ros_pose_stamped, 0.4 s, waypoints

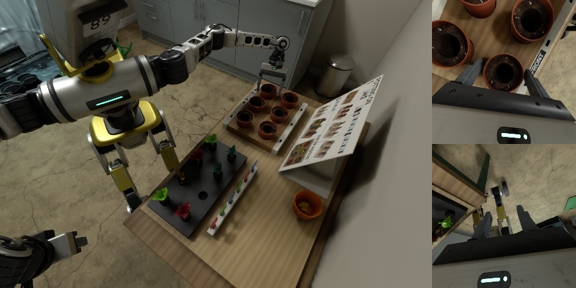R 403 -220 174, -34 2 -94, -6 -100 0, 54. L 78 653 77, 28 -31 -91, -75 -66 0, 90. Base. Camera 669 50 748, -52 28 -81, 48 88 0
right_pose: {position: {x: 0.4033, y: -0.2200, z: 0.1738}, orientation: {x: -0.984, y: 0.032, z: 0.173, w: 0.007}}
right_gripper: {position: 0.0536}
left_pose: {position: {x: 0.0779, y: 0.6533, z: 0.0770}, orientation: {x: 0.889, y: -0.403, z: 0.198, w: 0.087}}
left_gripper: {position: 0.0900}
base: {forward: 0.0000, left: 0.0000, turn_left: 0.000}

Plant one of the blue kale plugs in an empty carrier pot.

right_pose: {position: {x: 0.4033, y: -0.2201, z: 0.1739}, orientation: {x: -0.984, y: 0.032, z: 0.173, w: 0.007}}
left_pose: {position: {x: 0.0714, y: 0.6602, z: 0.1060}, orientation: {x: 0.890, y: -0.402, z: 0.197, w: 0.086}}
